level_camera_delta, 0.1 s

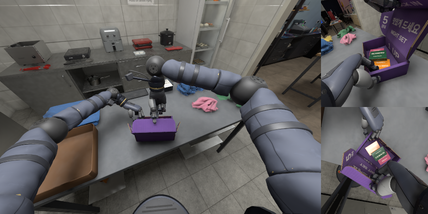R -25 370 296, 5 64 -77, -4 77 64, 0, tips 16 38 124, 25 50 125, 5 50 124, -10 43 56, -22 42 51. L -138 527 410, 16 90 -40, -98 13 -12, 3, tips 18 -37 124, 28 -54 126, 10 -55 125, -10 -43 56, -22 -42 51. Base. Camera 1417, 0 70 72, 100 0 0

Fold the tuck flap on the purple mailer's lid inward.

R501517492491500499500t501532485i496489495m500490494r500500500l500500500 L499508500500500500497t501466483i493517493m495516491r500500500l501501500 B500500500
